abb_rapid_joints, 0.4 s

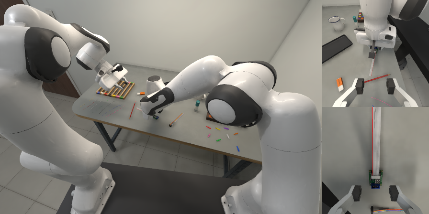R joints 54 33 -6 108 6 38 -21, 483 121 43, 1 2 -100, 91 -42 0, 50. L joints -2 6 -11 124 47 85 43, 536 317 222, -20 -78 -60, -97 26 0, 40. Camera -85 10 715, 68 8 -73, 12 -99 0
T_ROB_R: MoveAbsJ [54.4,33.2,-6.1,107.6,6.2,38.3,-20.5], vmax, fine, tool0;
T_ROB_R: g_MoveTo 50.0;
T_ROB_L: MoveAbsJ [-1.5,5.6,-10.7,124.2,46.7,84.6,42.9], vmax, fine, tool0;
T_ROB_L: g_MoveTo 40.0;

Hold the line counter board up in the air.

T_ROB_R: MoveAbsJ [54.2,35.0,-5.9,107.5,6.5,36.6,-20.3], vmax, fine, tool0;
